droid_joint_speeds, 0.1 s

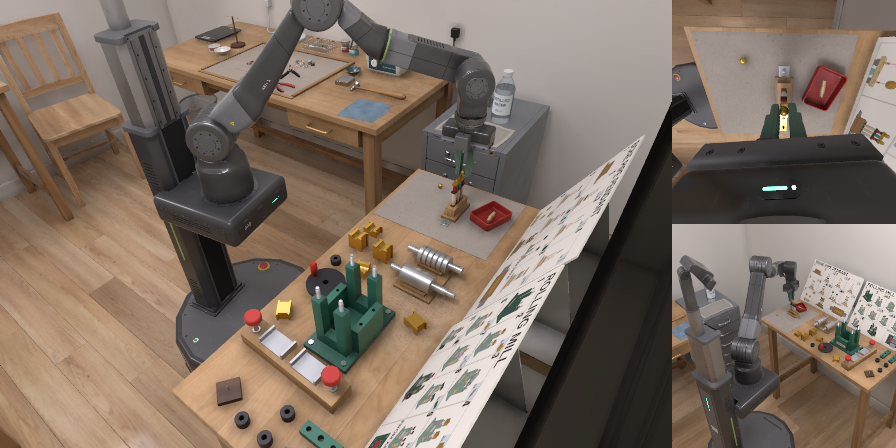R joints -23 51 56 0 72 -64, 669 193 118, 0 0 -100, 100 -5 0, 12. Torso joints 413. Base. Camera 900 -751 753, -42 64 -64, 87 49 -7

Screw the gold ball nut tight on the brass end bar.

[0.00, -0.01, 0.01, -0.01, 0.00, 2.10, 1.00, 0.000, 0.000, 0.000, 0.00]
